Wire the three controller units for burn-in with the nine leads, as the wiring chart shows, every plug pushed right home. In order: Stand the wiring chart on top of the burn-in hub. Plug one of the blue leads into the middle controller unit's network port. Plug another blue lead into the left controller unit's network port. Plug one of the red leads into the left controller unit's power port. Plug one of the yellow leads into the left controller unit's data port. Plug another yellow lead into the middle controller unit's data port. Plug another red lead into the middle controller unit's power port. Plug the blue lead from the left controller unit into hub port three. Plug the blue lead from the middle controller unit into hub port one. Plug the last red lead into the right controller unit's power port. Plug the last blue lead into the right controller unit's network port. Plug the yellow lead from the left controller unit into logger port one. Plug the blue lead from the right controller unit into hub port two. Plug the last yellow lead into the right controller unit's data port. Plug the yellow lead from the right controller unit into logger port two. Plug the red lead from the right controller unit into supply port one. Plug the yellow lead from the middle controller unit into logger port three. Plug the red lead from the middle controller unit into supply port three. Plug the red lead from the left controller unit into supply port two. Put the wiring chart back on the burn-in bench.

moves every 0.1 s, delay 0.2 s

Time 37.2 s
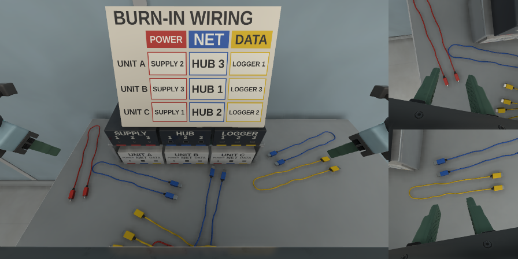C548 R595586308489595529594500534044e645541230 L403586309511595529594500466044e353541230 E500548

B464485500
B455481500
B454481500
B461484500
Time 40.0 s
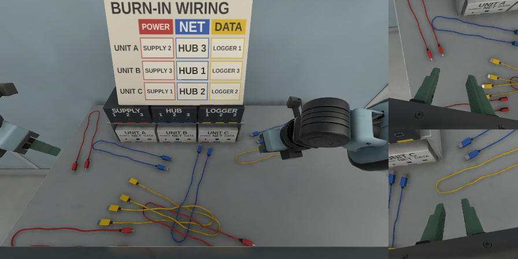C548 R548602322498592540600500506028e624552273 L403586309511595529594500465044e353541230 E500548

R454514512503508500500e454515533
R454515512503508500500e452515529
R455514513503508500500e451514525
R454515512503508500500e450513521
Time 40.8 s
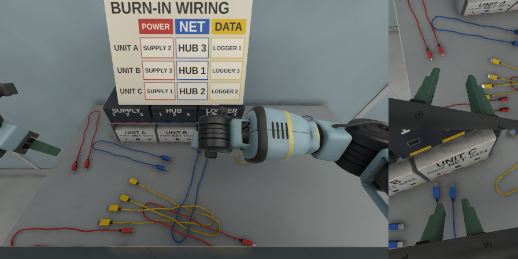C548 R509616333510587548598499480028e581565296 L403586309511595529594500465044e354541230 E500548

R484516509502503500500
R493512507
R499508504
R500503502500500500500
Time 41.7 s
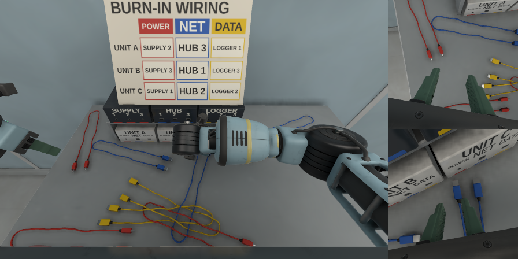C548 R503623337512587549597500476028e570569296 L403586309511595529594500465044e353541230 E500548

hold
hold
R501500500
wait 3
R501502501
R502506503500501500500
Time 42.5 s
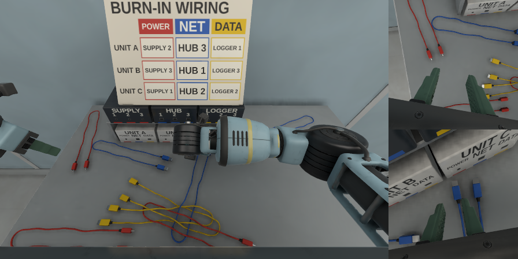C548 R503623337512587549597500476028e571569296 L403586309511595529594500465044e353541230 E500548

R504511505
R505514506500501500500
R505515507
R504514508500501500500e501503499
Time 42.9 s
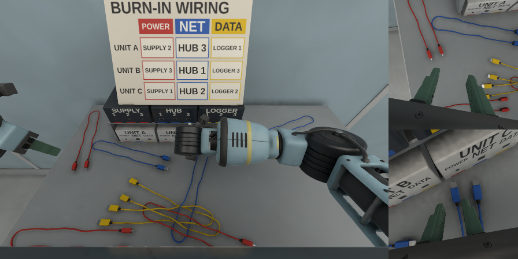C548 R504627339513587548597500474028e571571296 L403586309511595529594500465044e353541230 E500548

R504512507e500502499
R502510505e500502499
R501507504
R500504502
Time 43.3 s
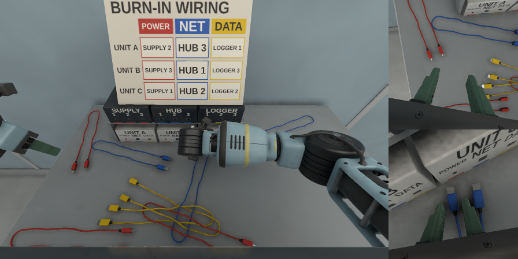C548 R506633342514587548596499474028e571573295 L403586309511595529594500465044e353541230 E500548

R500503502
hold
R501503502500500501472
hold
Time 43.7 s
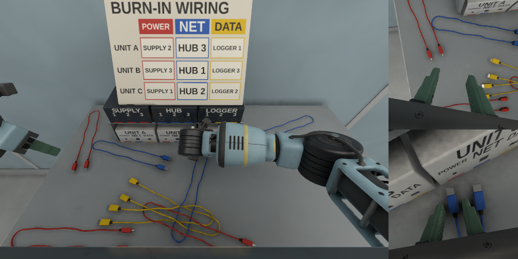C548 R506633342514587548596499474029e571573295 L403586309511595529594500465044e353541230 E500548

hold
R499503501
hold
hold
R499500501
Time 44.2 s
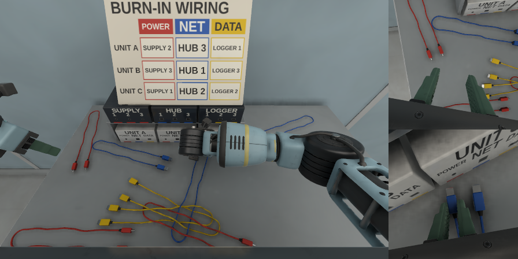C548 R506633342514587548596500473014e571573295 L403586309511595529594500465044e353541230 E500548

R499495501
R497486500500499500500
R494478498500497500500
R487474495500495500500
R481473494500494500500
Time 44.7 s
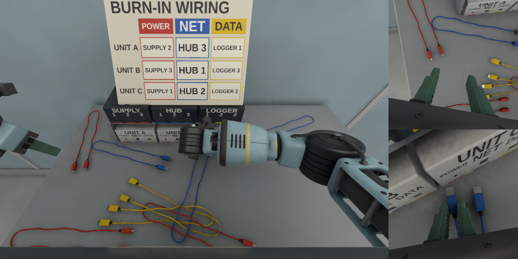C548 R505627342512587548597500476014e571570296 L403586309511595529594500465044e353541230 E500548

R473477492500493499500e483487506
R467485490500492499500e477490505
R465498489500492500500e476498501
R467509491500492500500e477504498
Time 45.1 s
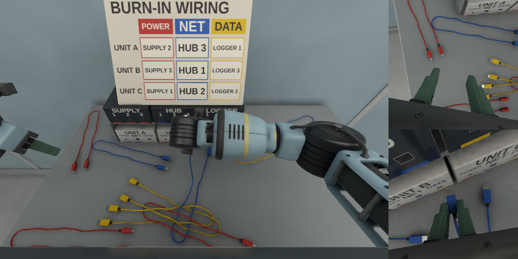C548 R495618339508587549599500485014e564566298 L403586309511595529594500465044e353541230 E500548

R474516496500493500500e481507497
R482518501500494500500e487508497
R490516506500495501500e493506497
R496513509
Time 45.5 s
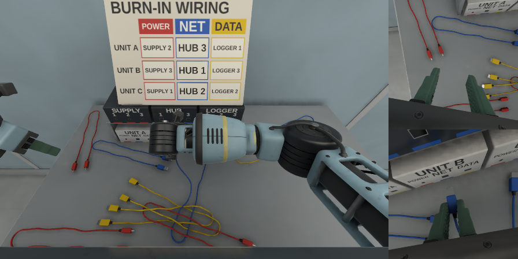C548 R482623336502587550600499497014e555568297 L403586309511595529594500465044e354541230 E500548

R499508508500499500500
R499505505500499500500
hold
hold
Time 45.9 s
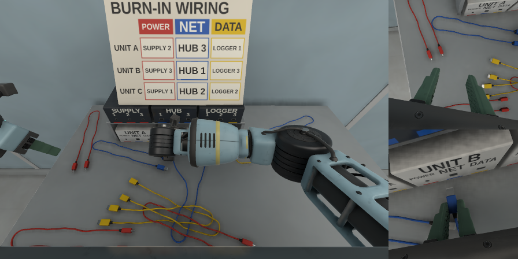C548 R481628340500587550600500500014e554570296 L403586309511595529594500465044e353541230 E500548

hold
R502501502
R503502504
R505502505
R506502507499500499500
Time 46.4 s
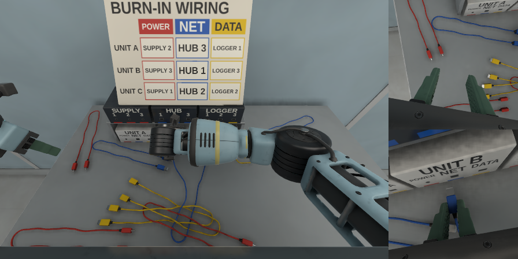C548 R481628341500587550600500500014e555570296 L403586309511595529594500465044e354541230 E500548

R506502509
R504502509
R502501509
R500500509
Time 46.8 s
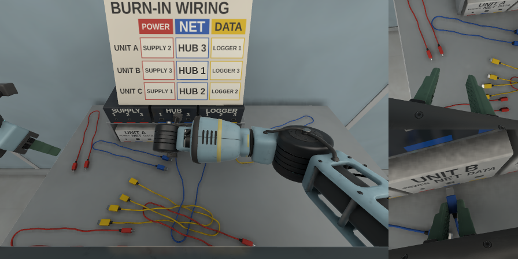C548 R484629344501587549600499500014e556570296 L403586309511595529594500465044e353541230 E500548

R500499510
R500500511
R500500512
R500500513
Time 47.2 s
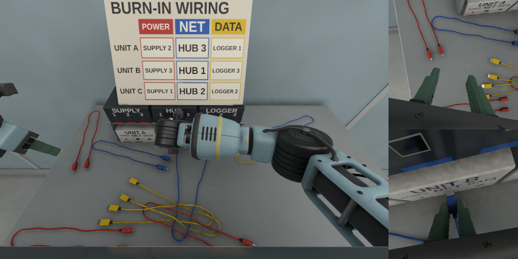C548 R484629348501588548600499500014e554570297 L403586309511595529594500465044e353541231 E500548

R500500512
R501500512
hold
R501500512
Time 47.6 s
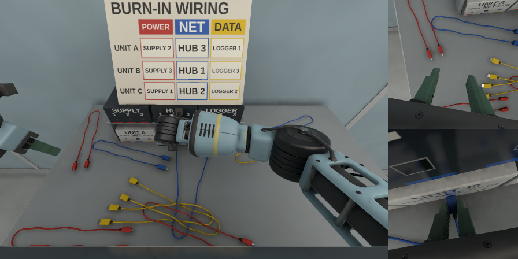C548 R483629349501588547600499500014e553569297 L403586309511595529594500465044e353541231 E500548

hold
hold
hold
R501500507
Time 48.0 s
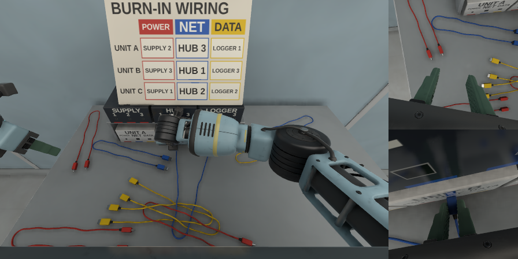C548 R483629349501588547600499500014e553569297 L403586309511595529594500465044e353541231 E500548

R501500504
hold
R501500504502500500515
R501500504502500500514
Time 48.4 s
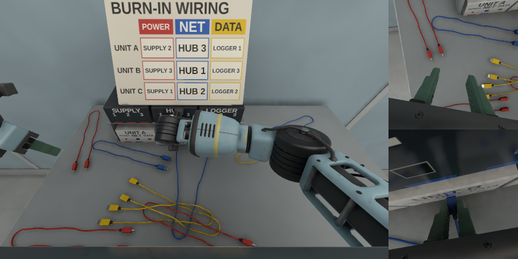C548 R484629349501588548600499500014e554570296 L403586309511595529594500465044e353541230 E500548

hold
hold
hold
hold
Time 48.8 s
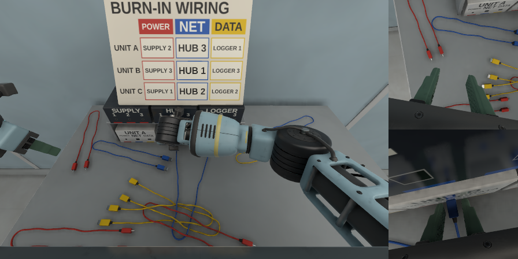C548 R484629350501587549600499500028e554570296 L403586309511595529594500465044e353541230 E500548

hold
R500497497 L504502502501503500483
R500492494e503493503 L510505504501507500500
R501484490 L518510507502513501500
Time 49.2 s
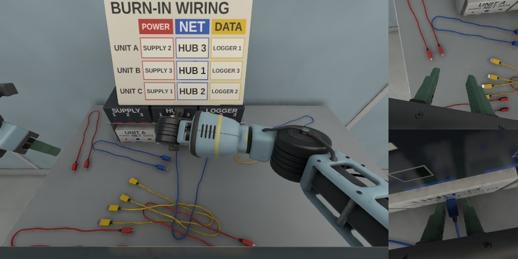C548 R484629349501587549600499500028e554569296 L403586309511595529594500465044e354541230 E500548

R503479487499499500500 L525514510503518501500
R511477485 L532516512504523500500
R520477484498498500500 L535518513505526500500
R531480485497497499500 L537519513505527500500
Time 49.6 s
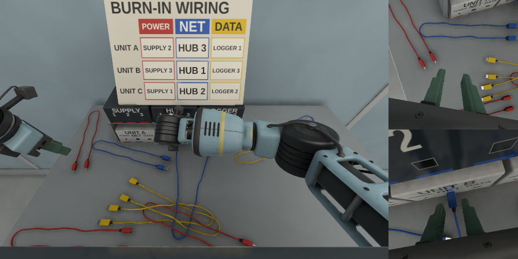C548 R485621345500587549600499501028e560565298 L412591313517594530583502445027e355543238 E500548

R540483487498497499500e544489500 L537519514505527499500
R546486487498496500500e549489496 L537519515505527499500
R548488486497496499500e551491491 L537519514504526499500
R549487486497496499500e550491488 L537518514504526498500
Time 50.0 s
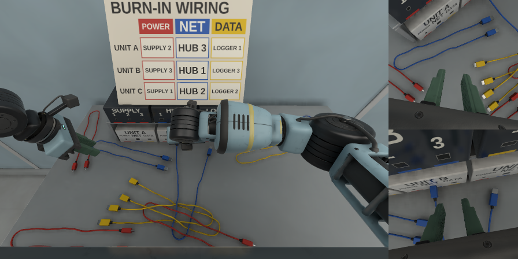C548 R502612337498589546600499506028e578561298 L431601319531591526549508413027e360548251 E500548

R549488486497496499500e550491484 L536519513504527497500e518512530
R549488486497496499500e549490480 L536519514504527497500e521512530
R549487487497496500500e548488476 L537517514504526497500e524514530
R549488487496496500500e547488473 L535520512503525497500e526516529
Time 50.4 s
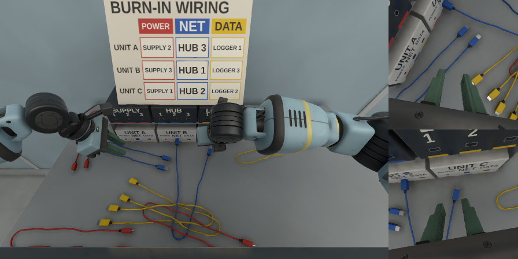C548 R521607331496590543599499512028e600557291 L445608325542589517516511402027e368554265 E500548

R549488486497496499500e544488469 L532521511503524497500e526516526
R549487486497496499500 L526519509503519497500
R549487487497496499500 L520517506502513498500
R548487486497496499500 L512513503501507499500
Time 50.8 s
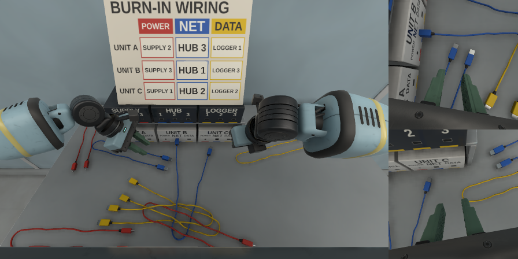C548 R542601325494592539598499519028e620551277 L460617330551586503479516403027e379561276 E500548

R548487486497496499500 L506508501500503499500
R548487486497496500500 L502504500
R548488486497496500500
R549487487498496499500
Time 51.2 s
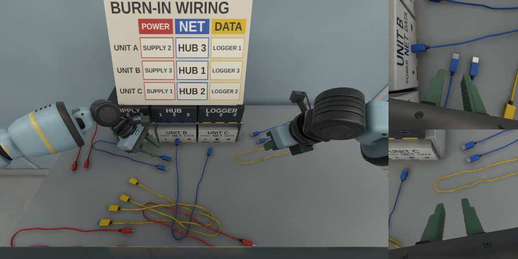C548 R567594318491593535597499526028e636547258 L465622332552585499470517406027e383564278 E500548

R548488487498496499500
R544489488497497499500
R538490489497497499500
R527493493
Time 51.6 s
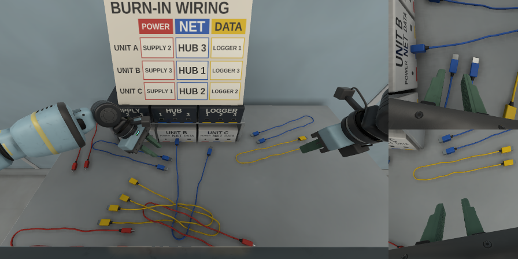C548 R585589312490594532595500531028e643543238 L465622332552585499471517406027e383564278 E500548

R517496496499499500500
R508498498
hold
hold
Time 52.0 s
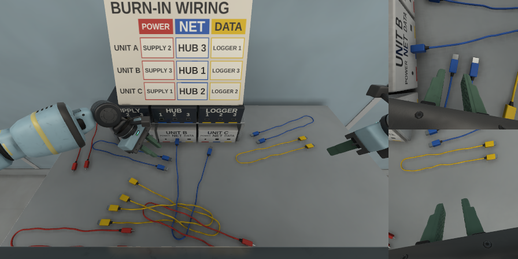C548 R596586309489595529594500534028e645541231 L465622332552585499471517406027e383564278 E500548

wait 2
L502503500
L504508500
L507514499500499500500
L509517499
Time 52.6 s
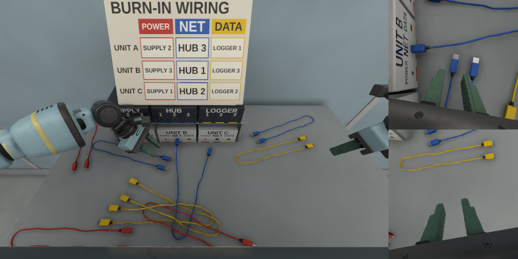C548 R596586309490595529594500534028e645541231 L465623332552585499471517406027e384564279 E500548

L509517499
L508514500
L505510501
L503506500
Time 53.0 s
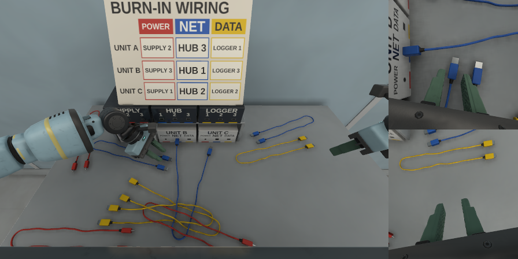C548 R596586309490595529594500534028e645541231 L469630331552585499471517406027e387568280 E500548

L502502500
L501501500
L501501500500500500473
hold
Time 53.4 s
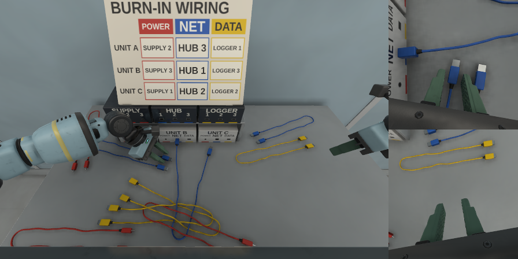C548 R596586309490595529594500534028e645541231 L470632332552585500471517406027e388569280 E500548

R500500500
hold
hold
hold
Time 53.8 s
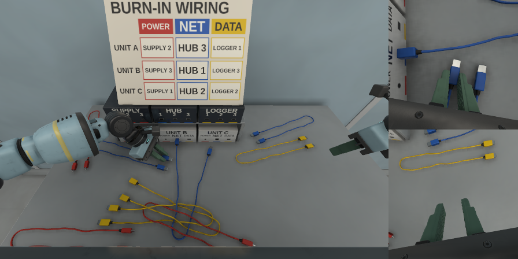C548 R596586309490595529594500534028e645541231 L470632332552585499471517406014e388569280 E500548

L500497500
L500493500
L499486500500499500500e496490501
L499481500500497500500
L498478500499493500500
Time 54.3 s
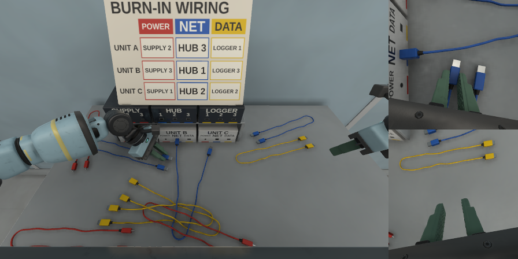C548 R596586309490595529594500534028e645541231 L470629332552585500472517406014e387567280 E500548

L496476500499489500500
L492475501499483500500
L489476501498478500500
L487479501497474500500
